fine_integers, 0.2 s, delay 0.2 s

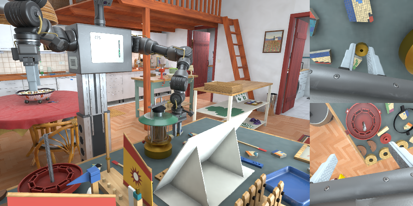R 481 -449 400, 0 0 -100, 96 -29 0, 110. L 520 211 55, -1 1 -100, -2 -100 -1, 25. Base. Camera 1194 -588 490, -71 66 -24, 68 73 0
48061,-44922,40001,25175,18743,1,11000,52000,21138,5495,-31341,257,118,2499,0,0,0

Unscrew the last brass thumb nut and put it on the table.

48036,-44908,40016,25166,18737,-11,11000,52055,21148,1826,-31357,222,4,0,0,2,1
